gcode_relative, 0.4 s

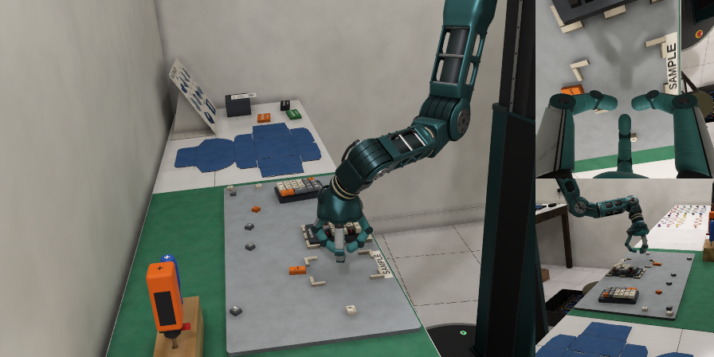R 449 119 58, 0 -1 -100, -58 82 0, 23, tips 0 -20 137, 17 10 136, -17 10 136. Base. Camera 787 1029 663, -19 -90 -39, -96 25 -9

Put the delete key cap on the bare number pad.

G91 G1 X25.0 Y94.0 Z-1.5 A0.1 B-0.4 C12.5 S24.9
